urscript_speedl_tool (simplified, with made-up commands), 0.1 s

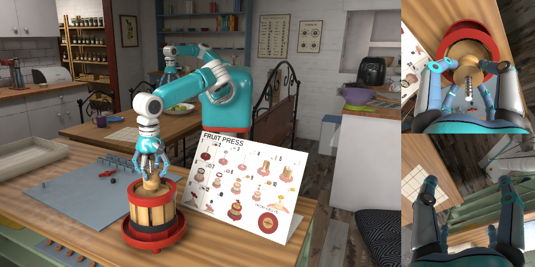R -191 313 1953, 0 100 0, -15 0 -99, 126, tips 0 -73 123, 72 0 123, 0 72 123, -72 0 123. L -153 406 847, -1 100 0, -26 0 -96, 54, tips 0 34 123, 33 0 123, 0 -34 123, -34 0 123. Base. Camera 632, 0 31 95, 100 0 0

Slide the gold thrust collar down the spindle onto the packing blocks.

right: speedl(in_tool([0.000, 0.000, 0.000, 0.00, 0.00, 0.00]), a=5)
right: rq_move(0)
right: set_thumb([0.000, 0.000, 0.000])
right: set_index([0.000, 0.000, 0.000])
right: set_middle([0.000, 0.000, 0.000])
right: set_ring([0.000, 0.000, 0.000])
left: speedl(in_tool([-0.005, 0.002, 0.001, 0.00, 0.00, 0.00]), a=5)
left: rq_move(130)
left: set_thumb([0.000, 0.000, 0.000])
left: set_index([0.000, 0.000, 0.000])
left: set_middle([0.000, 0.000, 0.000])
left: set_ring([0.000, 0.000, 0.000])
set_base([0.000, 0.000, 0.00])
